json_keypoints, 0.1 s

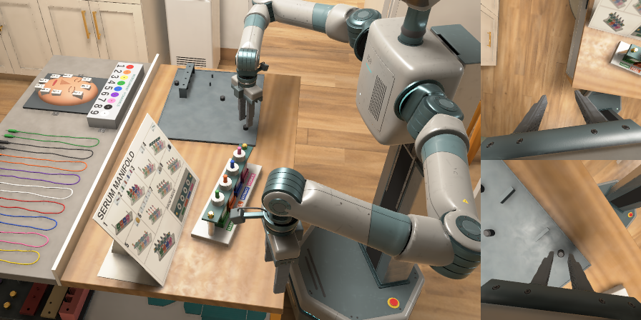R 452 -280 51, 0 0 -100, -41 91 0, 36. L 554 519 277, 0 0 -100, 0 -100 0, 71. Base. Camera 754 1086 1181, -15 -71 -69, -98 19 2
{"right": {"points": [451.7, -280.1, 171.5, 463.1, -305.8, 51.5, 440.2, -254.6, 51.4]}, "left": {"points": [553.8, 519.4, 397.2, 553.6, 473.9, 277.3, 553.6, 564.6, 277.2]}, "base": [0.0, 0.0, 0.000]}

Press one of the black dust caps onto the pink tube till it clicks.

{"right": {"points": [451.6, -280.2, 152.2, 463.2, -305.9, 32.2, 440.0, -254.8, 32.1]}, "left": {"points": [553.7, 519.1, 397.4, 553.5, 473.7, 277.4, 553.6, 564.3, 277.4]}, "base": [0.1, 0.0, 0.000]}
